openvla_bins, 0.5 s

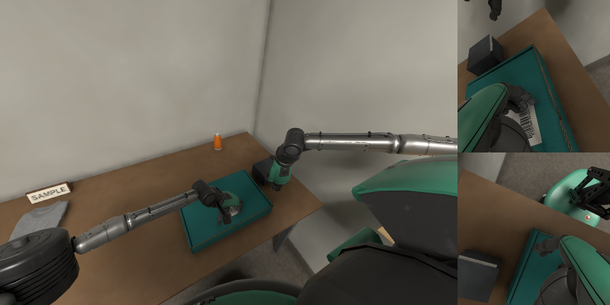R 180 75 616, -14 1 99, 12 99 0, 96, tips 15 -12 123, 24 106 124, 6 106 126, -10 40 66, -21 39 59. L 3 258 618, -7 83 56, -80 29 -53, 83, tips 15 2 125, 21 -95 125, 4 -97 125, -12 -97 122, -28 -97 106. Base. Head -26 41. Camera 687, 0 -75 -66

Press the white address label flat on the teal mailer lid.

128 128 128 128 128 128 255 128 128 128 128 128 128 128 128 128 128 128 128 128 128 128 128 125 126 129 128 127 220 128 128 128 128 128 128 128 128 128 128 128 128 128 128 128 128 128 128 128 128
